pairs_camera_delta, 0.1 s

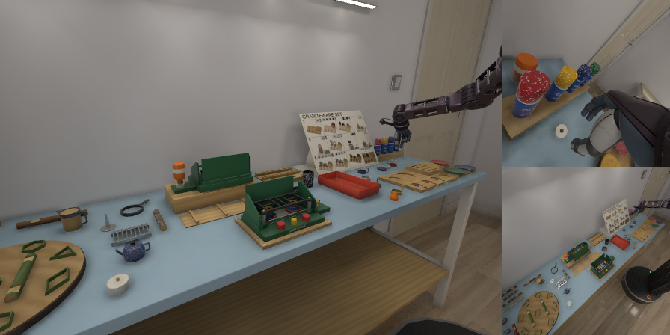R 757 -108 1252, 1 96 29, 71 -21 67, 39, tips 12 14 104, 20 65 106, 5 65 105, -8 34 55, -18 32 50. Base. Camera 355, -1 -96 -29

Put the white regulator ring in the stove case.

position x=+2 y=+25 z=+5 rotation rx=+0.0 ry=+0.5 rz=+0.2 grip=-1 thumb thumb_x=+0 thumb_y=+0 thumb_z=+0 index index_x=+0 index_y=+0 index_z=+0 middle middle_x=+0 middle_y=+0 middle_z=+0 ring ring_x=+0 ring_y=+0 ring_z=-1 little little_x=+0 little_y=+0 little_z=+0
